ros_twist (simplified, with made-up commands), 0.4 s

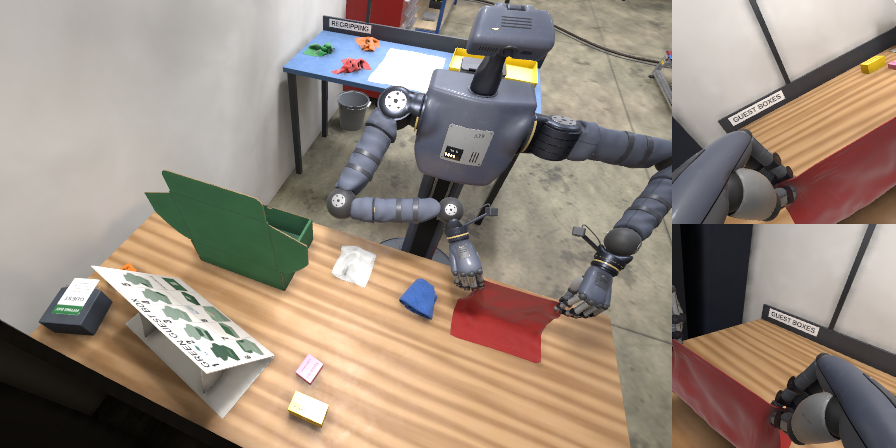R 430 122 152, 14 48 -87, 95 19 25, 0, tips 15 40 125, 22 52 126, 4 48 126, -13 47 122, -28 49 109. L 434 335 155, 21 -29 -94, -96 13 -25, 0, tips 15 -42 124, 22 -52 126, 4 -48 126, -13 -47 121, -28 -49 109. Base. Camera 1003 -134 962, -62 -18 -76, -30 95 2

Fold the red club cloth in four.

right_twist: {linear: {x: -0.062, y: -0.001, z: -0.062}, angular: {x: -0.01, y: 0.00, z: 0.05}}
right_gripper: {position: 0.000}
right_thumb: {thumb_x: 0.000, thumb_y: 0.000, thumb_z: 0.000}
right_index: {index_x: 0.000, index_y: 0.000, index_z: 0.000}
right_middle: {middle_x: 0.000, middle_y: 0.000, middle_z: 0.000}
right_ring: {ring_x: 0.000, ring_y: 0.000, ring_z: 0.000}
right_little: {little_x: 0.000, little_y: 0.000, little_z: 0.000}
left_twist: {linear: {x: -0.062, y: 0.000, z: -0.064}, angular: {x: -0.02, y: -0.02, z: -0.04}}
left_gripper: {position: 0.000}
left_thumb: {thumb_x: 0.000, thumb_y: 0.000, thumb_z: 0.000}
left_index: {index_x: 0.000, index_y: 0.000, index_z: 0.000}
left_middle: {middle_x: 0.000, middle_y: 0.000, middle_z: 0.000}
left_ring: {ring_x: 0.000, ring_y: 0.000, ring_z: 0.000}
left_little: {little_x: 0.000, little_y: 0.000, little_z: 0.000}
cmd_vel: {linear: {x: 0.000, y: 0.000}, angular: {z: 0.000}}
